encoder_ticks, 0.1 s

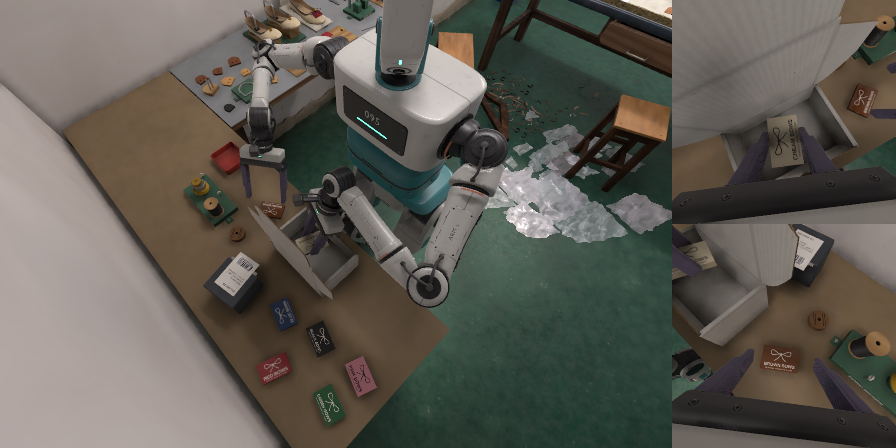R joints 10 69 -25 137 -123 70 18, 384 -236 74, 37 26 -89, 58 -82 0, 109. L joints 66 22 -77 124 -130 99 73, 397 12 117, 37 -13 -92, -34 -94 0, 54. Torso joints 373. Base. Camera 587 391 990, -28 -37 -88, -73 68 -5
2164,2831,1760,3601,652,2843,2248,109,2802,2293,1169,3460,574,3176,2881,54,373,0,0,2048

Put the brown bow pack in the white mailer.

2165,2814,1747,3590,635,2843,2243,109,2789,2296,1154,3449,553,3158,2876,51,373,0,0,2048
